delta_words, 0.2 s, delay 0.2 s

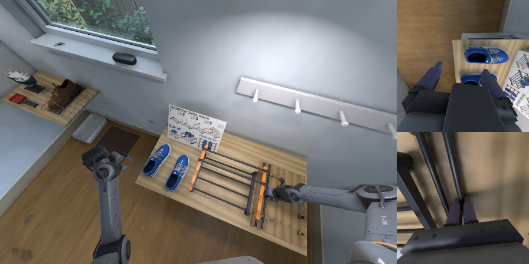R 457 984 29, -9 100 3, 93 9 -35, 11. L -407 721 151, 0 100 0, 52 0 85, 94. Base. Camera 1791, 0 89 45, 100 0 0

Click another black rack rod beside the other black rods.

R right 6 up 61 near 2 close 11 B500500500
